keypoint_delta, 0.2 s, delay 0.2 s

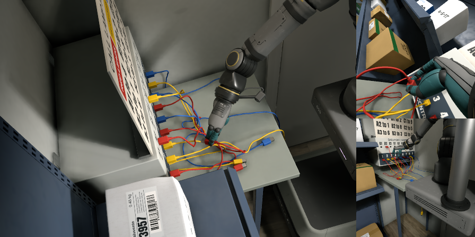R -51 866 465, -30 92 -26, -42 -37 -83, 4, tips 13 28 104, 13 51 105, 5 38 52. Base. Camera 1883, -14 84 53, 99 17 0

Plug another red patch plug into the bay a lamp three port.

R503420515474495531495507532t501512496i502490496m500500500 B500500500
